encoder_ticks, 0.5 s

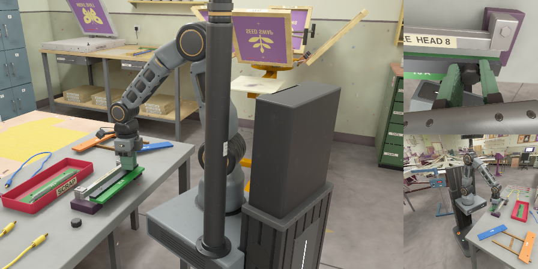R joints -20 7 130 0 42 164, 370 112 68, 0 0 -100, 59 -81 0, 26. Torso joints 461. Base. Camera -509 685 586, 64 -67 -37, -72 -69 1
1821,2133,3530,2048,2531,3915,26,461,0,0,2048

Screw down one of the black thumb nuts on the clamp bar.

1821,2133,3530,2048,2531,3947,41,461,0,0,2048
